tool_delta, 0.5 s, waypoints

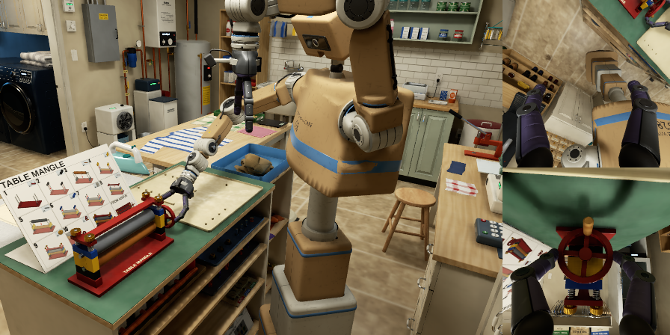R -275 654 1128, -37 61 -70, 88 0 -47, 80, tips 0 -50 146, 0 47 146. L -11 205 807, 0 100 0, -20 0 98, 126, tips 0 75 146, 0 -74 147. Base. Camera 725, 2 38 93, 100 -4 0

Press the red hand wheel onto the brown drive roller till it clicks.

R498500503500500500485t500539492i500446482 L499502499500500500500
